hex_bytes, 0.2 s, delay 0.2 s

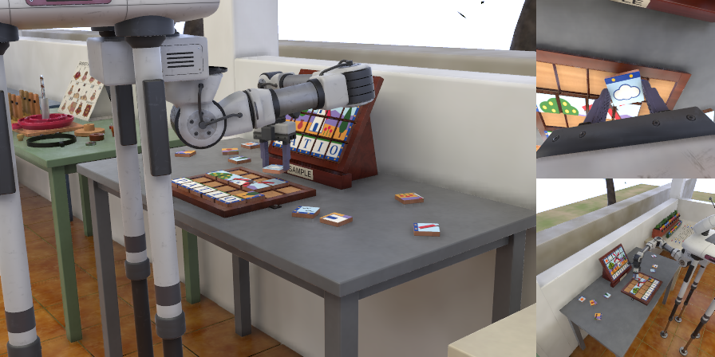R 9 443 1846, 1 100 0, 86 -1 -52, 55. Base. Camera 512, -1 25 97, 100 3 0

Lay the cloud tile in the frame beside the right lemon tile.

8186378348007F99948B0800800800
